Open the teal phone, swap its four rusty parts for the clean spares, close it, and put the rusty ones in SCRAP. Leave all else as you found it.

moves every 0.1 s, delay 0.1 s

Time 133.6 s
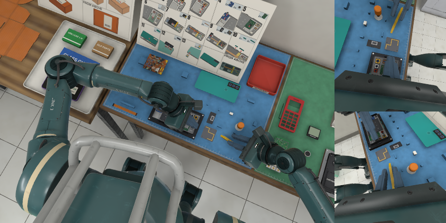C573 R553727295444571541559500581017e608678201 L524729306553582477459501409000e423685337

hold
L503495501500500500514
L508491503500501500500
L520493506500503500500
L531497509500505500500
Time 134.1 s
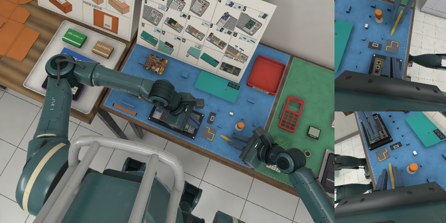C573 R553727295444571541559500581017e608678201 L526727307552582477458501409007e424684338

L539499512500506500500
L543499514499506500500
L543499513499506500500
L541499512500506500500
L534500510501505499500
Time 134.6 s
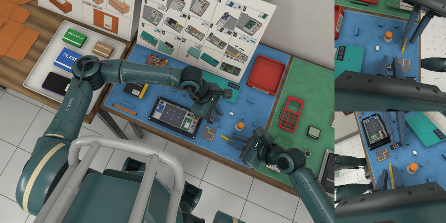C573 R553727295444572541559500581017e608678201 L547727314549582470448499414014e445684336

L525501508501504499500
L514505505
L505508503
L501506501
L500502500
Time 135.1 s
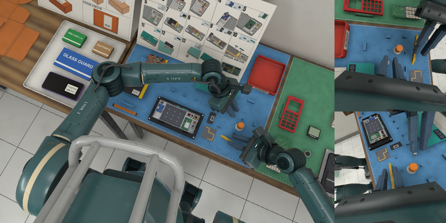C573 R553727295444572541559500581017e608678201 L558729317547582468443500418014e458685331

L500501500
hold
hold
hold
L500502500500498500500
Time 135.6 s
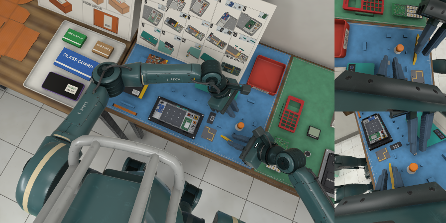C573 R553727295444571541559500581017e608678201 L558729318548582468444501417014e458685331

L501503501500496500500
L501504501500495500500
L500505501500495500500
L500505501500495500500
L500504501500496500500
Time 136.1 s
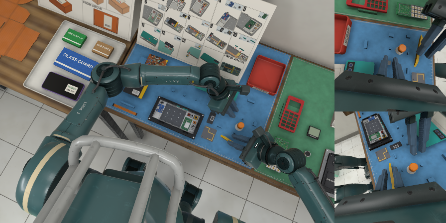C573 R553727295444571541559500581017e608678201 L559731318550582472450501413014e457686332

L500504501500496500500
L500505501500495500500
L500504500500496500500
L500503500500497500500
hold
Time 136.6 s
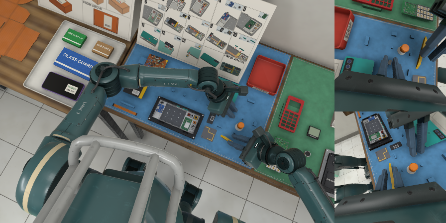C573 R553727295444571541559500581017e608678201 L559733318552582476457501410014e455686332

L500501500
hold
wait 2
R500500500500500500529 L500500500500500500494
hold
hold
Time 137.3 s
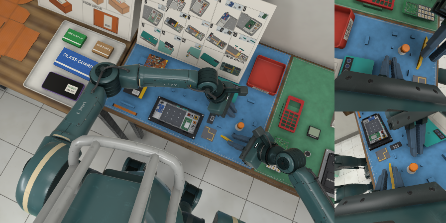C573 R553727295444571541559500581022e608678201 L559734318552582476458500409007e455686332

hold
hold
hold
R500494500
R500482500
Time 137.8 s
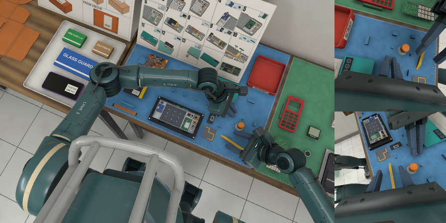C573 R553727295444572541559500581046e608678201 L559734318552582476458500409007e455686332

R503478505499498498500 L500495500
R508484513497494496500 L498485499
R512491520495491495500 L489483496
R515496524495489493500 L477490491
R514503523496490493500 L466498486
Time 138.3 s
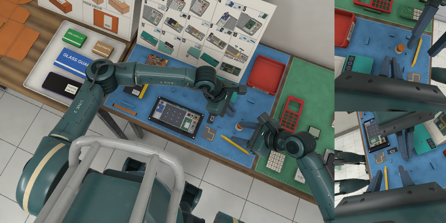C573 R557719301445577532550500587046e609679209 L555728317552582476458501409007e453684333

R510511517497493494500 L457500482e462496510
R506515509498496496500 L453501480
R503514503 L454501480
R501511500 L459501482
R500505500 L466501485
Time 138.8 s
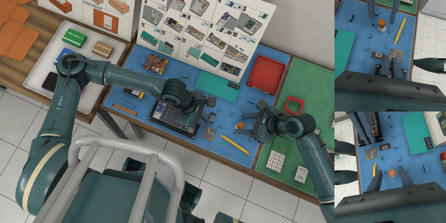C573 R561724307448582523541500591046e608683221 L534728308553582476458501409007e432683338

R500501500 L477502490500501501500
L487505494
L494505497
hold
L499501500
